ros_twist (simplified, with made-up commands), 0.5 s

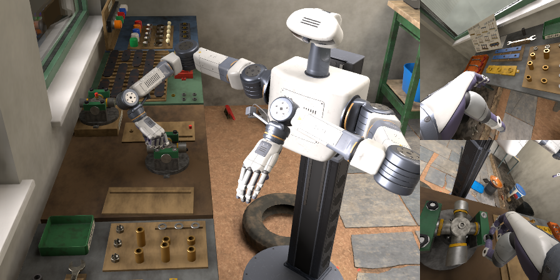R 329 -488 109, -1 0 -100, -24 97 0, 5, tips 18 32 106, 19 60 108, 7 45 63, -10 43 56, -22 42 51. L 476 73 300, 0 0 -100, -100 0 0, 96, tips 15 12 123, 21 -106 124, 4 -106 125, -13 -107 122, -28 -104 102. Base. Camera 1338 660 1085, -64 -56 -52, -66 75 1

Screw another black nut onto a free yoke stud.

right_twist: {linear: {x: -0.001, y: 0.001, z: -0.011}, angular: {x: 0.05, y: 0.00, z: 0.00}}
right_gripper: {position: 0.000}
right_thumb: {thumb_x: 0.000, thumb_y: 0.000, thumb_z: 0.000}
right_index: {index_x: 0.000, index_y: 0.000, index_z: 0.000}
right_middle: {middle_x: 0.000, middle_y: 0.000, middle_z: 0.000}
right_ring: {ring_x: 0.000, ring_y: 0.000, ring_z: 0.000}
right_little: {little_x: 0.000, little_y: 0.000, little_z: 0.000}
left_twist: {linear: {x: 0.000, y: 0.000, z: 0.000}, angular: {x: 0.00, y: 0.00, z: 0.00}}
left_gripper: {position: 0.096}
left_thumb: {thumb_x: 0.000, thumb_y: 0.000, thumb_z: 0.000}
left_index: {index_x: 0.000, index_y: 0.000, index_z: 0.000}
left_middle: {middle_x: 0.000, middle_y: 0.000, middle_z: 0.000}
left_ring: {ring_x: 0.000, ring_y: 0.000, ring_z: 0.000}
left_little: {little_x: 0.000, little_y: 0.000, little_z: 0.000}
cmd_vel: {linear: {x: 0.000, y: 0.000}, angular: {z: 0.000}}
